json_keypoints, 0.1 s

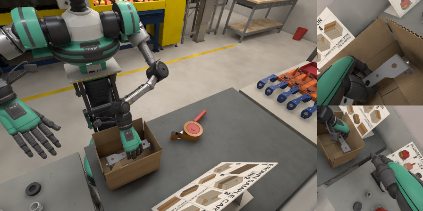R 407 -271 323, -19 -9 -98, 89 41 -21, 29, tips 55 104 74, 27 143 97, 4 153 102, -18 147 95, -39 122 86. L 505 -5 110, -1 1 -100, -100 3 1, 7, tips 15 -33 124, 21 -57 125, 4 -53 124, -13 -54 121, -28 -64 109. Base. Camera 873 -113 796, -59 39 -70, 49 87 7
{"right": {"points": [429.8, -260.4, 439.9, 385.5, -281.4, 327.6, 429.0, -261.3, 317.4], "thumb": [55.2, 104.3, 74.2], "index": [26.7, 143.4, 96.7], "middle": [4.5, 153.1, 102.0], "ring": [-18.4, 147.1, 95.1], "little": [-39.3, 122.4, 85.7]}, "left": {"points": [506.1, -5.5, 230.4, 492.0, -4.4, 110.5, 518.9, -5.2, 110.3], "thumb": [15.3, -33.0, 124.4], "index": [21.2, -57.0, 124.7], "middle": [4.0, -52.8, 124.4], "ring": [-12.8, -54.1, 121.4], "little": [-28.3, -63.5, 109.1]}, "base": [0.0, 0.0, 0.000]}

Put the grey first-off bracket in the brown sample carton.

{"right": {"points": [429.6, -260.1, 440.1, 385.4, -281.1, 327.8, 428.8, -261.1, 317.6], "thumb": [55.2, 104.1, 74.5], "index": [26.7, 143.5, 96.6], "middle": [4.2, 152.2, 102.6], "ring": [-18.3, 147.3, 95.1], "little": [-39.2, 121.8, 86.3]}, "left": {"points": [505.5, -4.9, 207.3, 495.1, -4.5, 87.3, 515.1, -5.2, 87.3], "thumb": [15.0, -38.2, 123.2], "index": [21.0, -53.6, 123.7], "middle": [4.1, -52.4, 124.4], "ring": [-12.4, -52.9, 121.1], "little": [-28.3, -63.2, 109.1]}, "base": [0.0, -0.1, 0.000]}
